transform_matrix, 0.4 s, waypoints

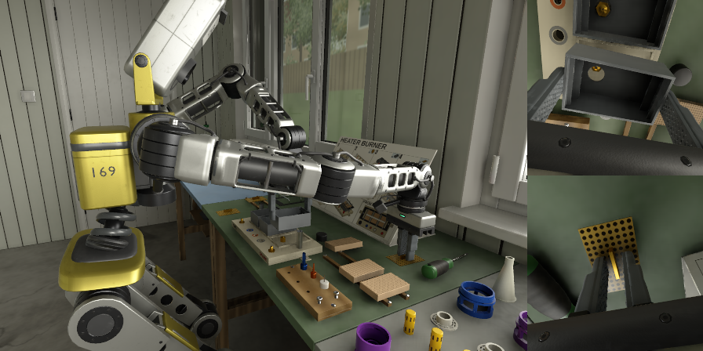R 614 -260 16, 1 0 -100, 5 100 0, 17. L 375 -73 100, 0 0 -100, 100 -3 0, 96. Base. Camera -6 -779 398, 38 89 -23, 92 -39 -1
right matrix: -0.999 0.049 0.005 0.614 0.049 0.999 0.000 -0.260 -0.005 0.001 -1.000 0.016; gripper: 0.017
left matrix: 0.032 0.999 0.004 0.375 0.999 -0.032 0.000 -0.073 0.001 0.004 -1.000 0.100; gripper: 0.096
base: 0.000 0.000 0.000

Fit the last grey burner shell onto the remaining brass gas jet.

right matrix: -0.999 0.040 -0.008 0.614 0.040 0.999 -0.004 -0.260 0.007 -0.005 -1.000 0.016
left matrix: -0.031 1.000 0.002 0.372 1.000 0.031 0.001 -0.076 0.001 0.002 -1.000 0.075; gripper: 0.090
